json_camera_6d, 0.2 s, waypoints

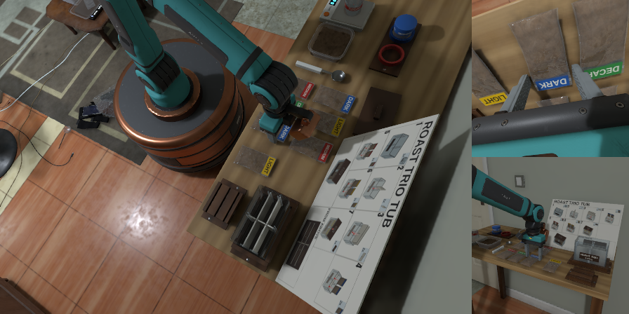R 126 -82 922, 18 35 92, 52 -83 21, 67. Camera 1640, -18 -35 -92
{"arm": {"position": [0.126, -0.082, 0.922], "rotation": [-0.837, -0.437, 0.331, 0.517, -0.830, 0.211], "gripper": 0.067}}

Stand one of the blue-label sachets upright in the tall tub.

{"arm": {"position": [0.127, -0.080, 0.925], "rotation": [-0.832, -0.443, 0.335, 0.525, -0.823, 0.216], "gripper": 0.067}}
